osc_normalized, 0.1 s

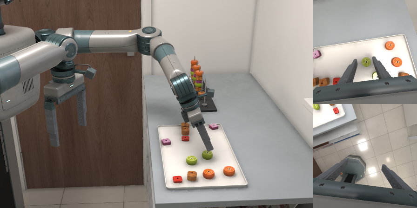R 486 -192 1074, 0 0 -100, 0 -100 0, 128. L 793 235 885, 35 19 -92, 46 -89 -1, 57. Base. Camera 1161 -1058 1644, -37 83 -41, 91 41 0

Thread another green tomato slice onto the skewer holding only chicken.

[0.000, 0.000, 0.000, 0.000, 0.000, 0.000, -1.00, 0.000, 0.000, 0.000, 0.000, 0.000, 0.000, 0.12, 0.000, 0.000, 0.000]
